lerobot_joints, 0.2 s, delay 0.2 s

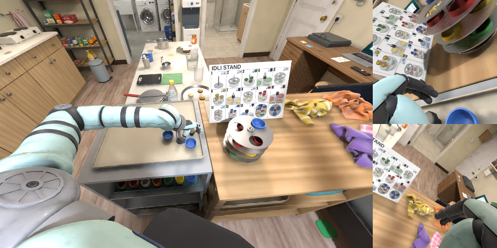R joints 15 138 13 92 156 -85 41, 392 -366 530, 0 0 -100, 100 0 0, 81, tips 13 -10 103, 18 89 104, 3 89 105. L joints 51 62 -62 118 61 -65 63, 453 161 75, 1 0 -100, -88 48 -1, 72, tips 13 3 105, 20 -82 106, 6 -81 105. Torso joints 311. Base. Head 22 45. Camera 98 30 579, 61 26 -74, 37 -93 -2
{"right_j1.pos": 15.1, "right_j2.pos": 138.1, "right_j3.pos": 12.8, "right_j4.pos": 92.4, "right_j5.pos": 156.0, "right_j6.pos": -85.0, "right_j7.pos": 40.9, "right_grip.pos": 100, "right_thumb_x.pos": 12.6, "right_thumb_y.pos": -10.3, "right_thumb_z.pos": 103.3, "right_index_x.pos": 17.8, "right_index_y.pos": 89.0, "right_index_z.pos": 104.3, "right_middle_x.pos": 3.4, "right_middle_y.pos": 89.5, "right_middle_z.pos": 105.3, "left_j1.pos": 50.8, "left_j2.pos": 62.2, "left_j3.pos": -61.9, "left_j4.pos": 118.5, "left_j5.pos": 61.2, "left_j6.pos": -64.5, "left_j7.pos": 63.2, "left_grip.pos": 89, "left_thumb_x.pos": 12.8, "left_thumb_y.pos": 2.9, "left_thumb_z.pos": 104.5, "left_index_x.pos": 20.3, "left_index_y.pos": -81.7, "left_index_z.pos": 105.5, "left_middle_x.pos": 5.7, "left_middle_y.pos": -81.1, "left_middle_z.pos": 105.0, "t1.pos": 310.8, "forward.pos": 0.0, "left.pos": 0.0, "turn_left.pos": 0.0, "pan.pos": 21.7, "tilt.pos": 44.8}

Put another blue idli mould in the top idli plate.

{"right_j1.pos": 15.2, "right_j2.pos": 138.1, "right_j3.pos": 12.8, "right_j4.pos": 92.5, "right_j5.pos": 156.0, "right_j6.pos": -85.0, "right_j7.pos": 41.0, "right_grip.pos": 100, "right_thumb_x.pos": 12.6, "right_thumb_y.pos": -10.2, "right_thumb_z.pos": 103.3, "right_index_x.pos": 17.8, "right_index_y.pos": 89.0, "right_index_z.pos": 104.3, "right_middle_x.pos": 3.4, "right_middle_y.pos": 89.4, "right_middle_z.pos": 105.3, "left_j1.pos": 50.2, "left_j2.pos": 62.3, "left_j3.pos": -62.0, "left_j4.pos": 118.7, "left_j5.pos": 60.6, "left_j6.pos": -64.5, "left_j7.pos": 63.5, "left_grip.pos": 89, "left_thumb_x.pos": 12.9, "left_thumb_y.pos": 2.9, "left_thumb_z.pos": 104.5, "left_index_x.pos": 20.2, "left_index_y.pos": -81.7, "left_index_z.pos": 105.5, "left_middle_x.pos": 5.7, "left_middle_y.pos": -81.3, "left_middle_z.pos": 105.0, "t1.pos": 310.8, "forward.pos": 0.0, "left.pos": 0.1, "turn_left.pos": 0.0, "pan.pos": 21.6, "tilt.pos": 44.8}
